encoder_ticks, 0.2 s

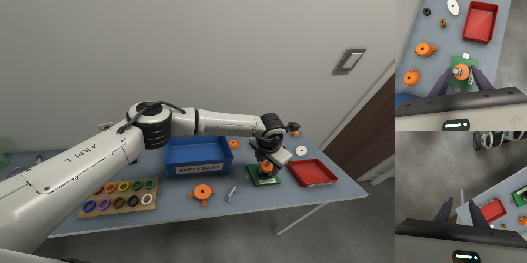R joints 123 78 -117 87 -84 96 -150, 421 -520 178, 0 0 -100, 38 93 0, 49. L joints 87 -10 -99 61 -98 59 26, 532 -185 68, 26 -31 -92, -75 -66 1, 64. Torso joints 345. Base. Head 13 40. Camera 153 19 523, 75 17 -64, 23 -97 0
3446,2938,717,3040,1094,3136,342,49,3039,1936,922,2747,929,2724,2349,64,345,0,0,2048,2198,2504

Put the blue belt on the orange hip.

3446,2938,717,3041,1094,3136,342,49,3066,1942,936,2764,938,2745,2356,64,345,0,0,2048,2198,2504
